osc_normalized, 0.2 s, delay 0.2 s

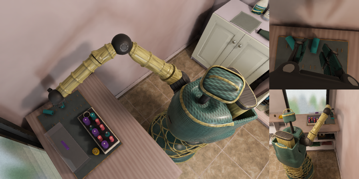R 931 -305 96, 24 -34 -91, -95 -28 -15, 48. Base. Camera 571 294 1212, -14 -45 -88, -97 25 3

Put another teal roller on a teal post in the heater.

[0.000, 0.002, -0.010, 0.000, 0.000, 0.000, 0.14, 0.000, 0.000, 0.000]
